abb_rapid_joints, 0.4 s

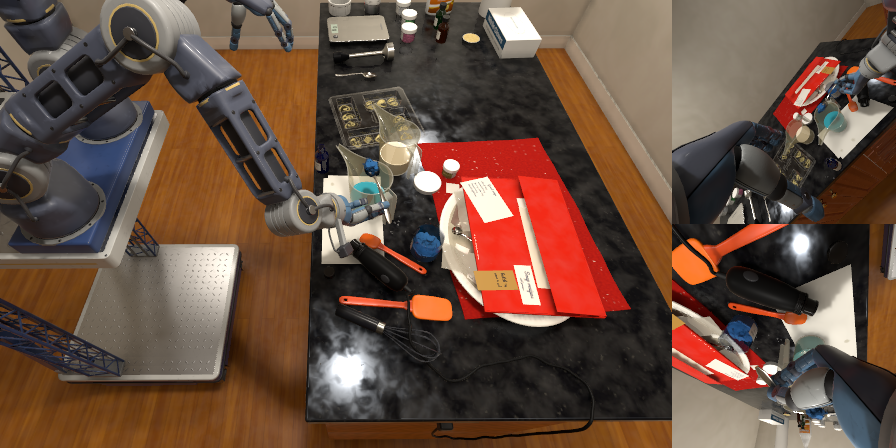R joints -15 55 -37 100 -63 -61 -103, 855 -137 156, 94 34 -1, -13 35 -93, 0, tips 12 33 104, 19 43 106, 5 44 104, -8 37 47. L joints -1 -4 7 118 -9 30 14, 622 76 375, 0 0 -100, -100 0 0, 81, tips 13 10 103, 18 -89 104, 3 -89 105, -11 -90 102. Torso joints 667. Camera 757 -575 760, 0 55 -84, 100 -1 0
T_ROB_R: MoveAbsJ [-15.3,54.7,-37.1,99.6,-63.0,-60.6,-103.0], vmax, fine, tool0;
T_ROB_R: g_MoveTo 0.0;
T_ROB_R: Set_thumb [12.2,33.0,104.4];
T_ROB_R: Set_index [19.3,42.5,105.6];
T_ROB_R: Set_middle [5.0,44.2,103.9];
T_ROB_R: Set_ring [-8.5,36.6,46.7];
T_ROB_L: MoveAbsJ [-1.2,-4.3,6.9,118.1,-8.9,29.8,14.5], vmax, fine, tool0;
T_ROB_L: g_MoveTo 80.6;
T_ROB_L: Set_thumb [12.6,10.3,103.3];
T_ROB_L: Set_index [17.8,-89.0,104.3];
T_ROB_L: Set_middle [3.4,-89.5,105.3];
T_ROB_L: Set_ring [-10.6,-90.1,102.1];
Set_torso [667.1];

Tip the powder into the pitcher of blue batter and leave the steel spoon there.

T_ROB_R: MoveAbsJ [-16.2,54.3,-37.7,100.2,-62.9,-59.6,-103.9], vmax, fine, tool0;
T_ROB_R: g_MoveTo 0.5;
T_ROB_R: Set_thumb [15.7,45.0,100.4];
T_ROB_R: Set_index [19.1,41.7,104.4];
T_ROB_R: Set_middle [4.5,37.6,100.4];
T_ROB_R: Set_ring [-8.5,36.7,46.7];
T_ROB_L: MoveAbsJ [-0.8,-4.7,5.5,118.6,-6.9,29.5,11.3], vmax, fine, tool0;
